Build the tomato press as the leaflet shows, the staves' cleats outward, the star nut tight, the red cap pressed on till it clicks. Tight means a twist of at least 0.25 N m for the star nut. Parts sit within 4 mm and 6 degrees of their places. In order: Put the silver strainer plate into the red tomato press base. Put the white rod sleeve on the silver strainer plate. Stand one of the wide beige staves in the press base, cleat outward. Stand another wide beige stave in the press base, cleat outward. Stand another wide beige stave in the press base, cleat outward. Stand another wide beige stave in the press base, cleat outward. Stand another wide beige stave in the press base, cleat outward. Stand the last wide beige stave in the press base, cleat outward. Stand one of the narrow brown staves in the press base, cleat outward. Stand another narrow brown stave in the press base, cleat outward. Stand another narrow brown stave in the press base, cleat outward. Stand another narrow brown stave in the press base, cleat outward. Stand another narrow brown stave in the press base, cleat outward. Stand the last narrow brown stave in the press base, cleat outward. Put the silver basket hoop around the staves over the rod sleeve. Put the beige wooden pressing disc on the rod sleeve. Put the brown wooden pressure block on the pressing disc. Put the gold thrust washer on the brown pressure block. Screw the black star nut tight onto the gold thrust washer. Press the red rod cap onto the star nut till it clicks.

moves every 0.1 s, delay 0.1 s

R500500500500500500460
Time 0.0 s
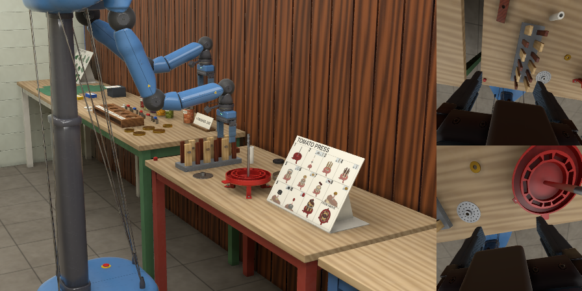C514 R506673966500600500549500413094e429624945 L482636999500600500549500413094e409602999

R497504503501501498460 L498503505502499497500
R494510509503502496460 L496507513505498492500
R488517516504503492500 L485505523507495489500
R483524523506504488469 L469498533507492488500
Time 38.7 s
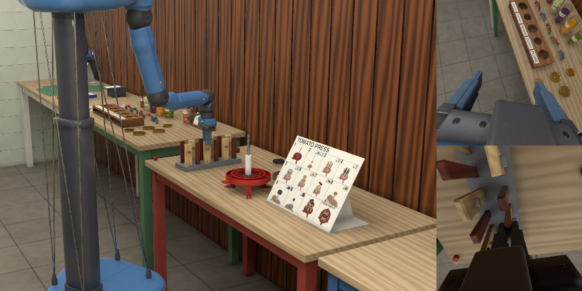C514 R483696999500600501550501413011e430626979 L318619999496574567600500506094e324626999

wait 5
R499501500
hold
hold
R500501500
R500499500
R500491500
R500481500
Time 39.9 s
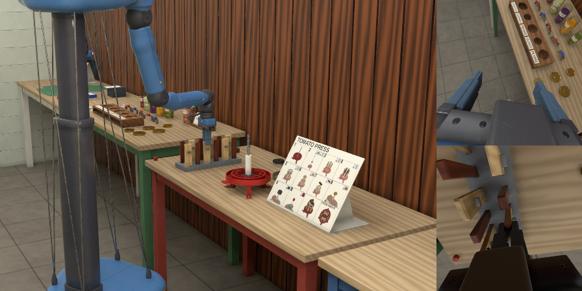C514 R483696999500600500550500414011e430626979 L318619999496574567600500506094e324627999

R502478497
R505479492
R514483480
R523487467500500499500
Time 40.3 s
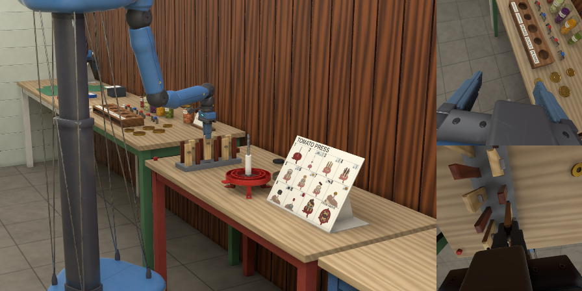C514 R485686999500600501550501414011e429627977 L318619999496574567600500506094e324626999

R531489457
R535490452500500499500
R536490451500500498500
R536490450500500498500
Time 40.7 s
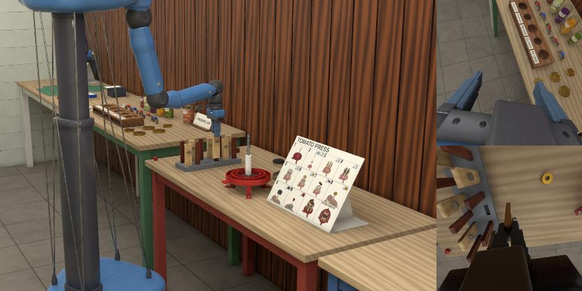C514 R499681999501600502550501414011e431627972 L318619999496574567600500506094e324626999

R537489451500501498500
R537489451500501498500
R537490451500500498500
R538490451501500498500
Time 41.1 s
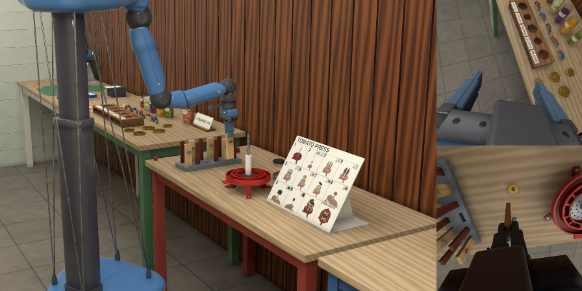C514 R514676994504600503550500413011e437626968 L318619999496574567600500506094e324626999

R538490451501501498500
R537491452500501498500
R535493453
R532494453500500499500
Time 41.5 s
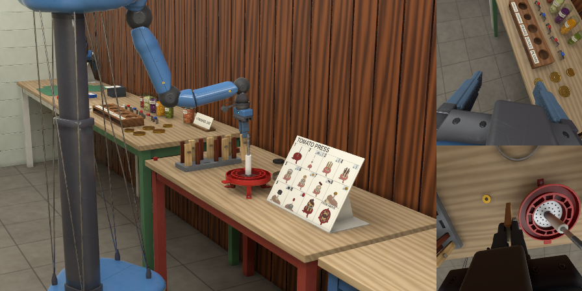C514 R530672973506600504549501413011e449622963 L318619999496574567600500506094e324626999

R529496451
R525498450
R516500450499501501500
R507504452498501502500
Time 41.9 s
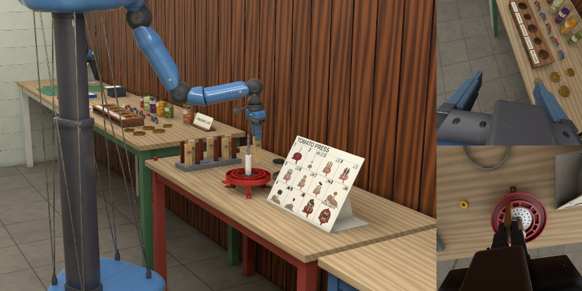C514 R542670951506600504549501413011e460617956 L318619999496574567600500506094e324626999

R496509458497500503500
R488513466497500503500
R488513478498500503500
R490511488
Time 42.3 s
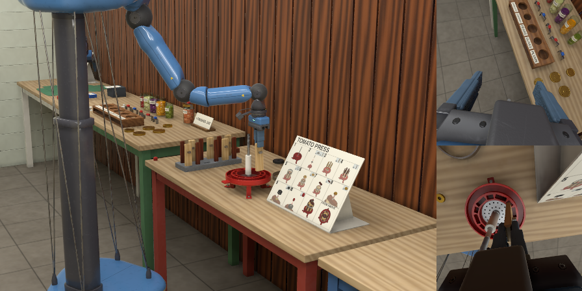C514 R539675934502600501548500412011e460616951 L318619999496574567600500506094e324626999

R495506495
hold
hold
hold
